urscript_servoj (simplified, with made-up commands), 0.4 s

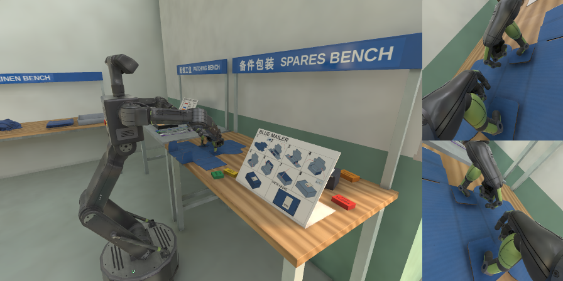R joints 86 25 -119 71 113 -11 -17, 612 -60 14, 13 16 -98, 66 73 20, 33, tips 16 13 108, 16 79 109, 6 43 74, -10 40 66, -22 39 60. L joints 87 24 -121 72 98 -11 0, 613 54 14, 13 -13 -98, -68 71 -19, 32, tips 15 -14 108, 16 -79 109, 6 -43 74, -10 -40 66, -21 -39 60. Torso joints 454. Base. Camera -118 -1263 543, 47 83 -31, 86 -50 -3
right: servoj([1.5020, 0.4449, -2.0842, 1.2394, 1.9637, -0.1979, -0.2933])
right: rq_move(168)
right: set_thumb([0.016, 0.013, 0.108])
right: set_index([0.016, 0.079, 0.109])
right: set_middle([0.006, 0.043, 0.074])
right: set_ring([-0.010, 0.040, 0.066])
right: set_little([-0.022, 0.039, 0.060])
left: servoj([1.5207, 0.4201, -2.1110, 1.2537, 1.7018, -0.1884, 0.0080])
left: rq_move(169)
left: set_thumb([0.015, -0.014, 0.108])
left: set_index([0.016, -0.079, 0.109])
left: set_middle([0.006, -0.043, 0.074])
left: set_ring([-0.010, -0.040, 0.066])
left: set_little([-0.021, -0.039, 0.060])
set_torso([0.454])
set_base([0.000, 0.000, 0.0000])

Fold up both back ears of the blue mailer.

right: servoj([1.4275, 0.5908, -1.7725, 1.2250, 2.1486, -0.5353, -0.7917])
right: rq_move(170)
right: set_thumb([0.016, 0.014, 0.109])
right: set_middle([0.006, 0.044, 0.074])
right: set_little([-0.021, 0.039, 0.060])
left: servoj([1.4066, 0.5860, -1.7356, 1.2504, 2.0022, -0.5274, -0.6527])
left: rq_move(170)
left: set_thumb([0.015, -0.014, 0.109])
left: set_middle([0.006, -0.044, 0.074])
left: set_little([-0.021, -0.040, 0.060])
set_base([0.000, 0.000, -0.0001])
